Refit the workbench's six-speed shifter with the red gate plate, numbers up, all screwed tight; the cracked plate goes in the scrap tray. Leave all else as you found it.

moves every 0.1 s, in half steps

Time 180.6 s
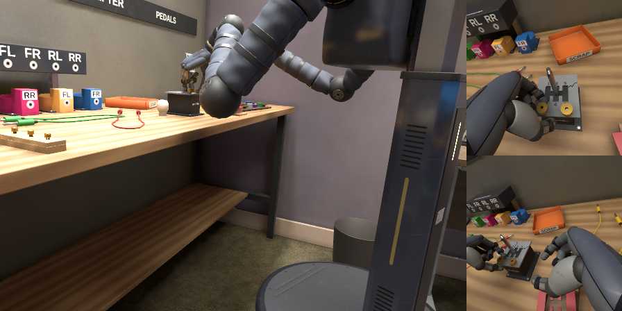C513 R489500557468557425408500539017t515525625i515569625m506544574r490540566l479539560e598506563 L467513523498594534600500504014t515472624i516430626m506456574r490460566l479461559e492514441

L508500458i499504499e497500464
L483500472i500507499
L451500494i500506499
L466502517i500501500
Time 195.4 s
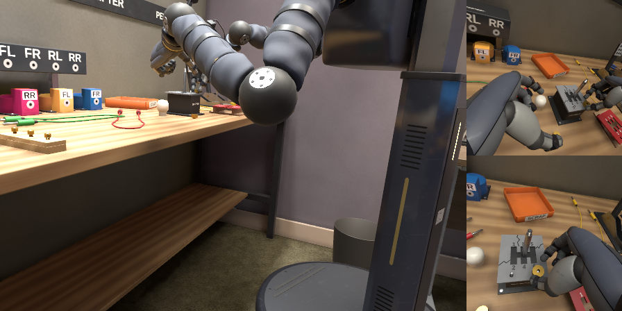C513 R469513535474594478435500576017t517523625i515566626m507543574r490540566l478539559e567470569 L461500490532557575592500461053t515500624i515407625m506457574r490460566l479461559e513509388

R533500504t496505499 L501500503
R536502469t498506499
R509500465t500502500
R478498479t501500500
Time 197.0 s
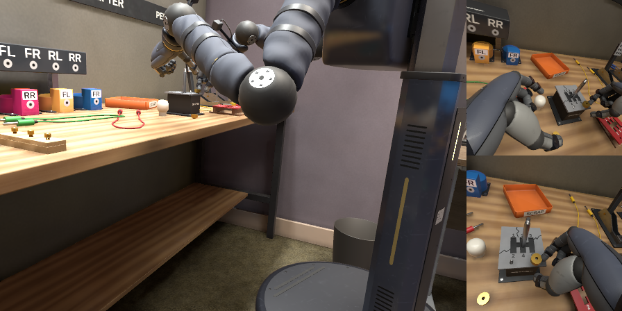C513 R473513532474594478435500576012t514529624i515568625m507544574r490540566l478539559e569471571 L461500491532558575592500461053t515500624i515407625m506457574r490460566l479461559e513509388

R470500473
R475500465t501499500
R468500494i501494499e480492484 L500500496
R464500533i500494499e490488494
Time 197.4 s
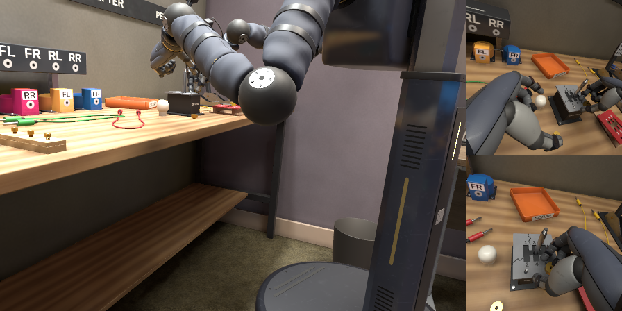C513 R467513528474594478435500576012t515528624i515567625m507544574r490540566l478539559e564470566 L460500490532558575592500461053t515500624i515407625m506457574r490460566l479461559e513509388

R492500538i500499500e509496510
R524500522e524502522 L500500504
R530500527e527502525
R526500533e529498526
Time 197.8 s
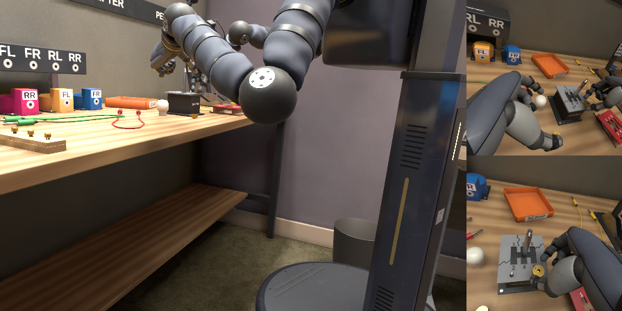C513 R469513535474594477435500576017t517522625i515566625m507544574r490540566l478539559e567470569 L460500490532557575592500461053t515500624i515407625m506457574r490460566l479461559e513509388

R533500504t496505499
R536500469t497506499
R509500465t499502500
R478498479t501500500 L501500498
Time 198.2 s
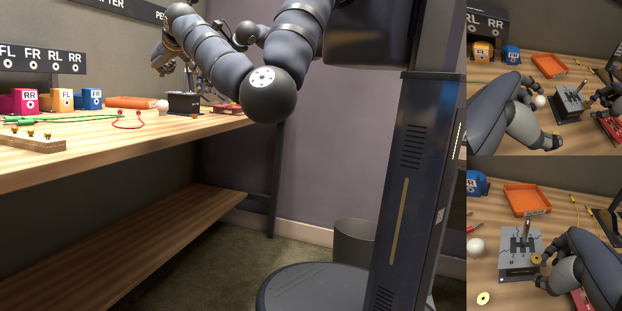C513 R473513532474594478435500576012t514528624i515568626m507544574r490540566l478539559e569471571 L461500491532558575592500461053t515500624i515407625m506457574r490460566l479461559e513509388

R470500471
R475502465
R470500495i500494499e480492484 L499500497
R464498533i500495499e489484496
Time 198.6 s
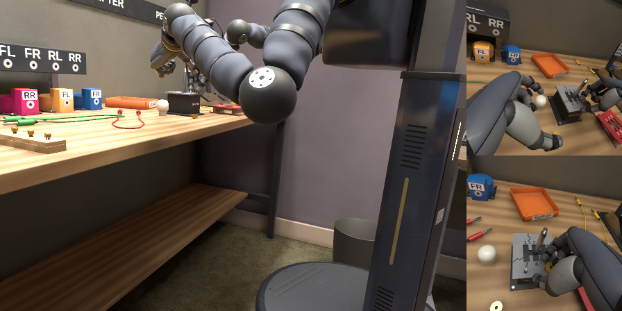C513 R466513530474594478435500576012t515528624i515566625m507544574r490540566l478539559e564470566 L460500490532557575592500461053t515500624i515407625m506457574r490460566l479461559e513509388

R490498537i500499500e507494509
R524500522e524504522
R531500525e530504527 L502498501
R526500533t496502500e529500526
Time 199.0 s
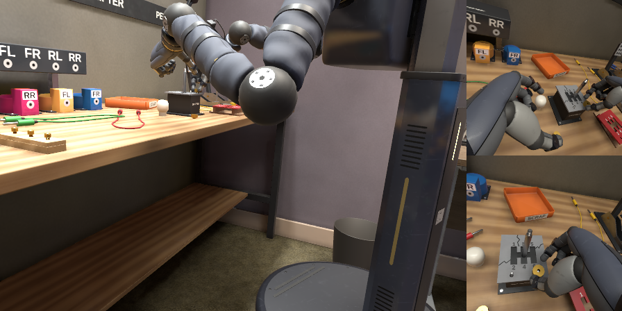C513 R470513535474594477435500576017t517523625i515566625m507544574r490540566l478539559e567470569 L460500490532557575592500461053t515500624i515407625m506457574r490460566l479461559e513509388

R532500506t496505499e521504517 L501500503
R536500469t497506499e510506506
R510500463t500502500
R479500477t501500500
